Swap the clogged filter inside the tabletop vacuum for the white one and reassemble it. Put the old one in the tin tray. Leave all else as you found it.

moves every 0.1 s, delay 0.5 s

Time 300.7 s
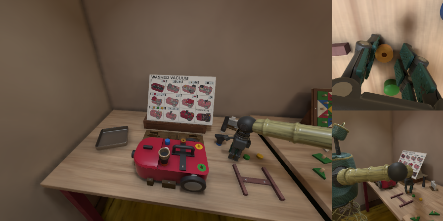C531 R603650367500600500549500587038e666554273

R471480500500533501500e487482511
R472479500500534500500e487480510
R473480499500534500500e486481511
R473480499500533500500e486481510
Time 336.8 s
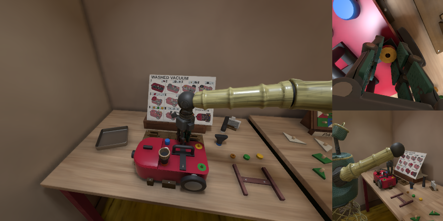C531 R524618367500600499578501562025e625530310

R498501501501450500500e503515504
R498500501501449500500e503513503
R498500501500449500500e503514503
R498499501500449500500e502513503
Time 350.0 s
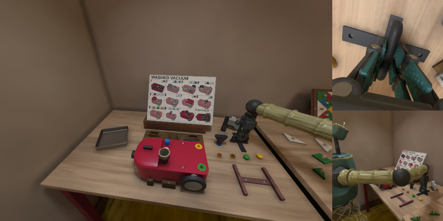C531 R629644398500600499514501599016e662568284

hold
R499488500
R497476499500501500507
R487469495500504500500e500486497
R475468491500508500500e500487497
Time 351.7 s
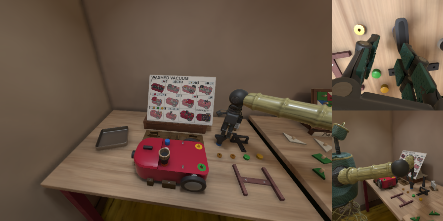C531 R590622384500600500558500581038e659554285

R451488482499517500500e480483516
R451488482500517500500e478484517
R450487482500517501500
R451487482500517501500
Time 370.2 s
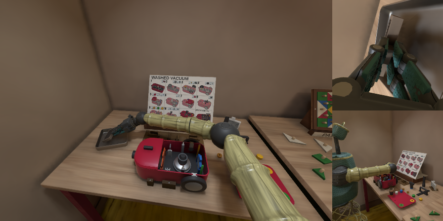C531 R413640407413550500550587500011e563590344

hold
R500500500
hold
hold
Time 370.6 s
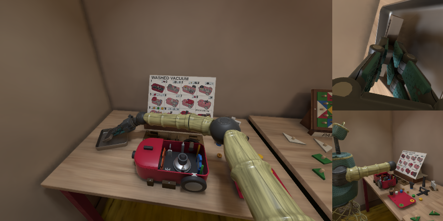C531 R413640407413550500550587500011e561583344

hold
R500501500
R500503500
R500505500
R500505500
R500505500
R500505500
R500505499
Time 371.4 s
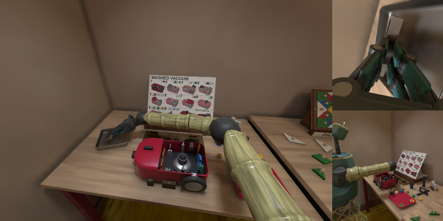C531 R413640407413550500550587500011e561583344

R500505499
R500505500
R500500500
R500499500
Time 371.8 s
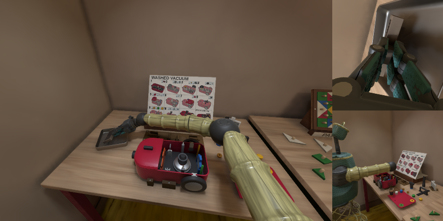C531 R413642407413550500550587500011e561585344

hold
hold
hold
hold
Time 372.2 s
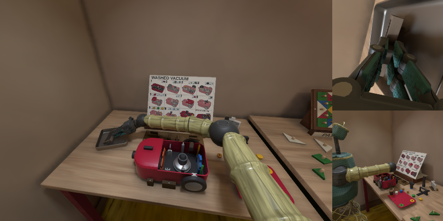C531 R413644407413549500549587500011e561587344

R500500500500500500511
hold
hold
hold
R500499500
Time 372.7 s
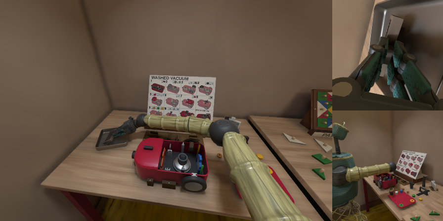C531 R413644407413550500550587500011e561586344

R504497500
R510494500
R514492500
R514491499
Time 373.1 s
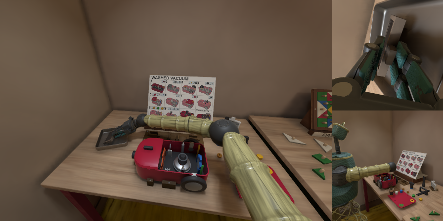C531 R413644407413550500550587500022e561586344

R513492499
R513493500
R509495500
R504497500
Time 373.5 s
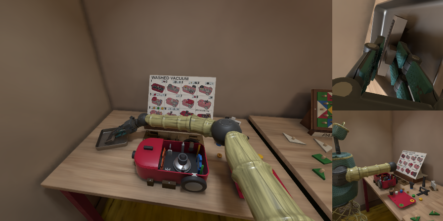C531 R417642407413550500550587500022e565584344

hold
hold
R498503499500500496512
R496506498500500492500
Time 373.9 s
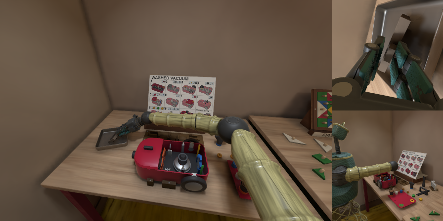C531 R422639407413550500550587500022e570581344

R493508498500500490500
R493510498500500488500
R494510498500500487500
R494510498500500488500
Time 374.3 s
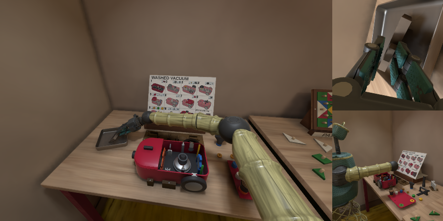C531 R422639407414552500552586500023e568579343

R494509498500500489500
R496507498500500491500
R498503499501500495500
hold
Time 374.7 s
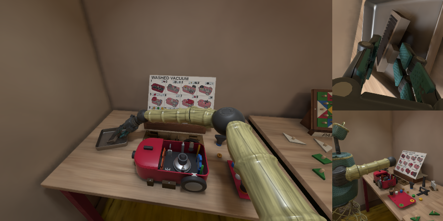C531 R420643406423564500564577500034e561571344

hold
R503495500500500498500e500494499
R506491500500500495500e498486497
R508488500500500494500
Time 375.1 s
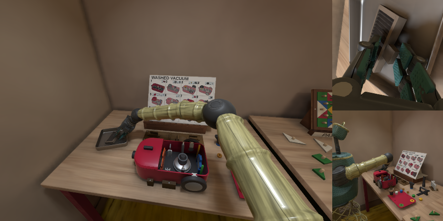C531 R418647406433574500574567500034e549560343

R508489499500500494500
R508489500500500495500
R507490500500500495500
R505494500
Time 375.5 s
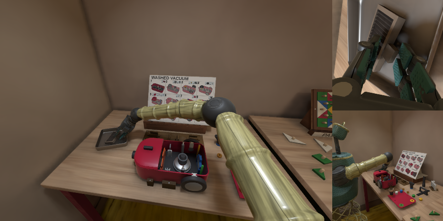C531 R418645406435576500576565501034e549559342

hold
hold
hold
R505492499500499499493
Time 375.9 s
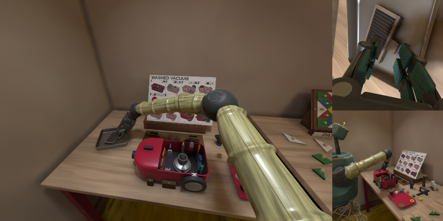C531 R422641406441581500581559501034e547551341

R513485498
R530485497501497498500
R546490496501495497500e538487496
R553493496501494496500e542490496
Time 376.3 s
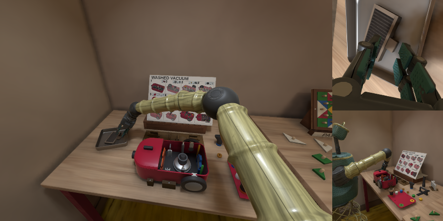C531 R423640406443582500582557501034e547549340

R554494496501494496500
R553494496500494496500
R554494495500494496500
R555494496501494496500e538490490
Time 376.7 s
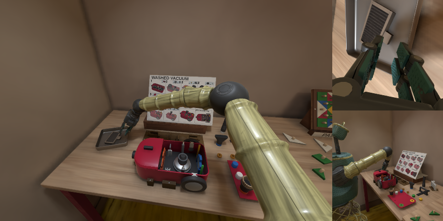C531 R432635405445583499583555504027e552544339

R554493496501494496500e538491489
R553493496501494495500e536492488
R553493496501494495500
R553494496501494496500
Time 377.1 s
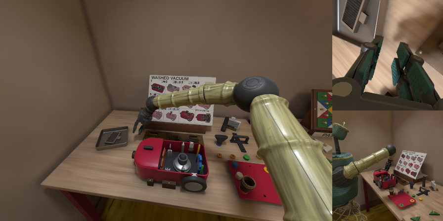C531 R455632403450586496585551512027e570538336

R553494495501494496500
R553494495500494496500e532494484
R554493496500494496500e532496484
R554493496501494495500e531495483
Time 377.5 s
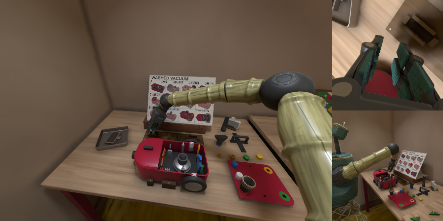C531 R479629401455589494587545520027e587534331

R553493496501494495500e529495483
R554493496501495496500e529496482
R554494496501495496500e528495481
R554494496501494495500e526496481
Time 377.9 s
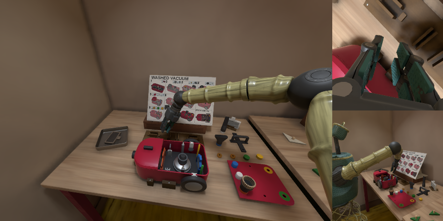C531 R505626398461592491587540530027e605530322

R553493496501494495500
R553493496501494496500
R553493496501494496500e523497480
R553494495500494496500e522499481
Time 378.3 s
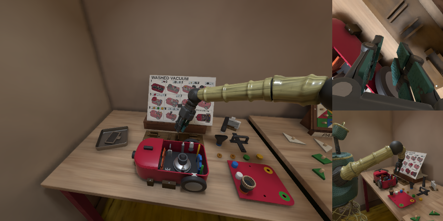C531 R528623396467594491586534537027e618528314

R553494496500494495500e521499481
R553493496501495495500e520499480
R553493496501495496500e520500480
R552493497501494496500e518500481
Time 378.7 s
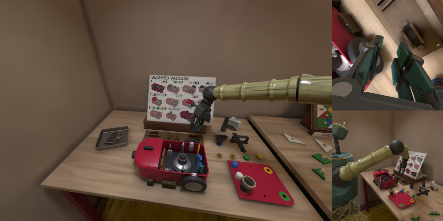C531 R549620394473596490585529545027e627526307

R552493500501494495500e515500484
R551494508502494495500
R548494517502494496500
R544493526502494496500
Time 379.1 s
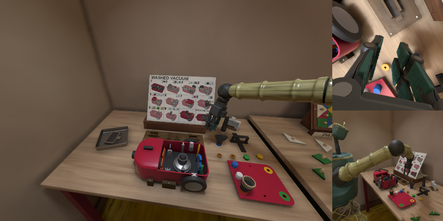C531 R573618392480597489582523552027e637526298

R540493533502494496500e494510513
R536494538502494496500e490513519
R533495541503495496500e485513524
R529496543503495497500e481514527
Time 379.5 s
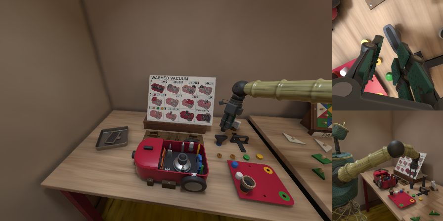C531 R598614395487599491578516561027e644527291

R528497545503494497500e478518530
R528502545504494496500e476520531
R528509544504494496500e475527532
R524521539504494496500
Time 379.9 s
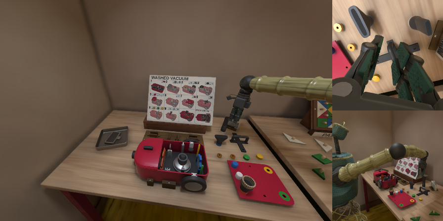C531 R615612411492599493573511568027e639532298

R519532532504494496500
R512532522503496497500
R507525513503498498500
R502513506502499499500
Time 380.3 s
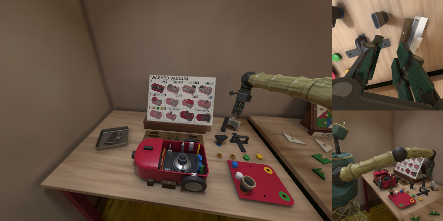C531 R629612430496600496567506574027e630542312

hold
R499500501
hold
R499502500
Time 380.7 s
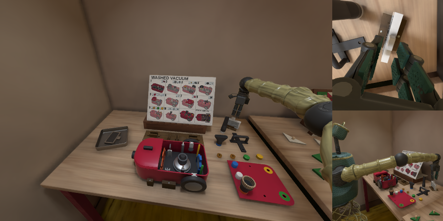C531 R635624439499600499562501578027e623552320

R497507501500499499500
R496513502
R496518501500499500500
R498517500
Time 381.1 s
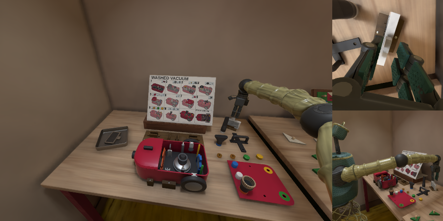C531 R635626440500600500562500579027e623554321

R500509500
hold
hold
R499499500500500500481
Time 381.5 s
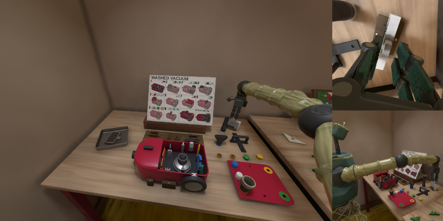C531 R634632440500600500561500580027e623557322

hold
hold
hold
hold
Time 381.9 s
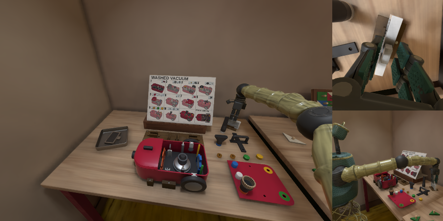C531 R634634441500600500561500580027e623558322

R499500499500500500496
R500500499500500500504
R500500500
hold
hold
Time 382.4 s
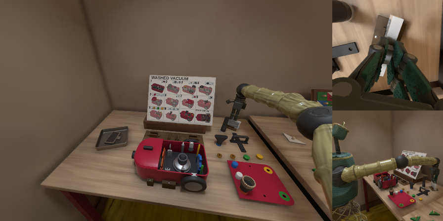C531 R634634441500600500561500580011e622558322

hold
R499489500
R499475499e501491498
R498460498500503500500
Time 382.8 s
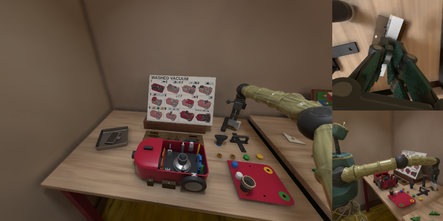C531 R634634441500600500561500580011e622558322

R497452496500506500500
R496446495500507500500
R496446493500508500500
R494448491500509500500e500474491
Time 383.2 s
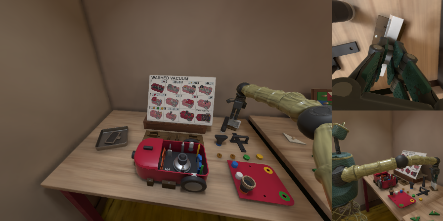C531 R634629440500600500560500580011e623556321

R491453486499509500500e503473486
R483469474499509500500e516468474
R475486462500509500500e527466463
R472497455500509501500e528470460
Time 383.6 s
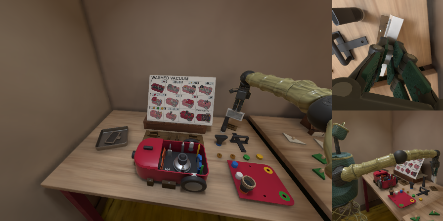C531 R633607439500600501569499573011e622543318

R471502454499509502500e524475463
R470504456499509501500e520478467
R468504457499508501500e515480470
R465503458499508501500e510482474
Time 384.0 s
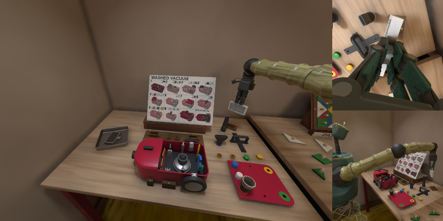C531 R625593428502600501578498563011e628529307

R462503462499509501500e505483479
R458503466499508501500e500483484
R455503469500508501500e496483488
R453502472500509500500e492483493
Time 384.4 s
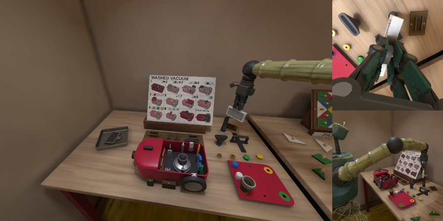C531 R612594408501600501586499552011e637519291

R452502474499508501500
R450502477499508501500
R450503478499508501500e482484502
R450502478500508501500e481485503
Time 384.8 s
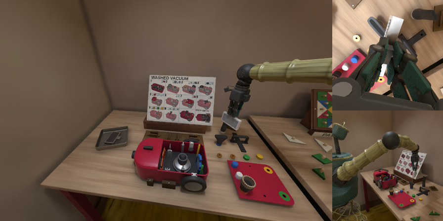C531 R594595393501600501592499540011e638510283

R450502478500509500500e480485504
R450502478500509500500
R450502479500508501500
R450502478499508501500
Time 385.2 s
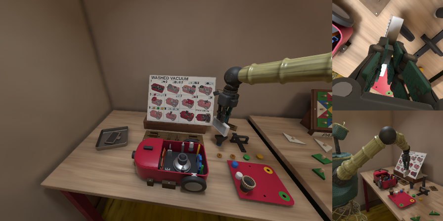C531 R573596382501600500596499528011e631503283

R451502478499508501500e473486506
R451502479500508501500e472486506
R451501479500508501500e469485505
R450501478500508501500e467485505
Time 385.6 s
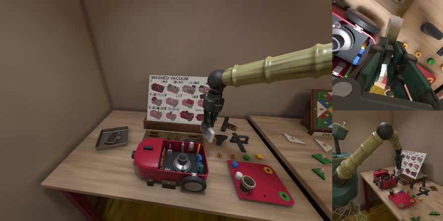C531 R551597372501600501599499515011e620495284

R451502478500508500500e465486505
R452503478500508500500e464487505
R454504480500508501500
R468510486500506501500
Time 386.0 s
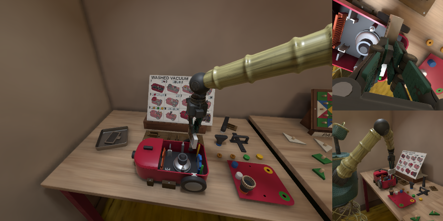C531 R532597364501600500600499504011e610490286

R483516492
R494512497
R499504500
hold
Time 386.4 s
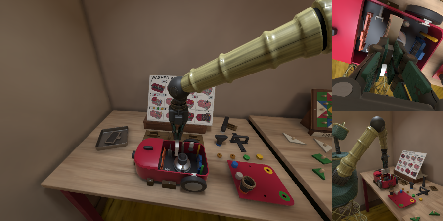C531 R511599354501600500600499491011e594483289

hold
R499507500
R499515500500501500500
R499520500e497508511
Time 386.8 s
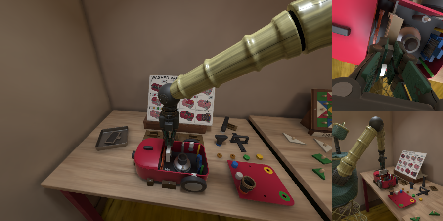C531 R504603351500600500599500488011e585481291

R499522500e498509512
R500521501e495507510
R500516500e495505507
R499509499e497502504
